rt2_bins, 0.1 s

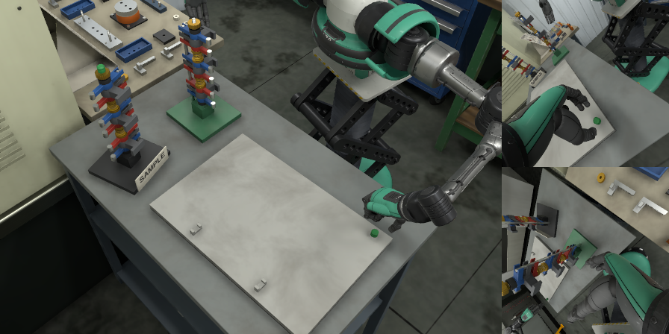R 404 -235 247, -2 99 -17, 40 -15 -90, 96, tips 15 -12 123, 21 106 124, 4 106 125, -13 107 122, -28 104 102. L 330 521 91, -1 -1 -100, -12 99 -1, 43, tips 15 -18 125, 24 -76 126, 6 -76 125, -10 -41 66, -22 -39 60. Base. Camera 918 925 1079, -31 -55 -77, -86 50 -1

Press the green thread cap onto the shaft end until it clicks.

0 128 128 128 128 128 128 0 128 128 128 128 128 128 128 128 128 128 128 128 128 128 128 128 128 128 128 128 128 141 128 128 128 128 128 128 128 128 128 128 128 128 128 128 128 128 128 128
